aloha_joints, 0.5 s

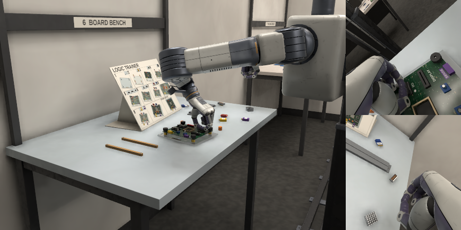R joints 39 75 -38 130 55 -75 50, 470 -310 164, 0 0 -100, 100 0 0, 0, tips 17 41 104, 19 51 106, 6 44 66, -10 42 59, -21 40 53. L joints 78 40 -101 97 112 -93 -123, 399 190 25, -2 0 -100, 100 4 -2, 0, tips 17 -40 105, 20 -50 106, 7 -44 69, -10 -40 61, -21 -40 55. Torso joints 673. Base. Camera -324 1189 433, 64 -72 -27, -75 -66 0
[1.369, 0.705, -1.765, 1.686, 1.949, -1.625, -2.147, 0.00, 0.017, -0.040, 0.105, 0.020, -0.050, 0.106, 0.007, -0.044, 0.069, -0.010, -0.040, 0.061, -0.021, -0.040, 0.055, 0.689, 1.313, -0.655, 2.273, 0.964, -1.306, 0.879, 0.00, 0.017, 0.041, 0.104, 0.019, 0.051, 0.106, 0.006, 0.044, 0.066, -0.010, 0.042, 0.059, -0.021, 0.040, 0.053, 0.673, 0.000, 0.000, 0.000]

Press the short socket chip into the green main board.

[1.366, 0.708, -1.760, 1.689, 1.947, -1.627, -2.146, 0.00, 0.019, -0.054, 0.097, 0.022, -0.037, 0.098, 0.007, -0.044, 0.064, -0.010, -0.041, 0.058, -0.021, -0.041, 0.052, 0.691, 1.312, -0.654, 2.273, 0.967, -1.310, 0.878, 0.00, 0.017, 0.039, 0.105, 0.019, 0.053, 0.107, 0.006, 0.044, 0.063, -0.010, 0.043, 0.057, -0.022, 0.042, 0.051, 0.672, 0.000, 0.000, 0.000]
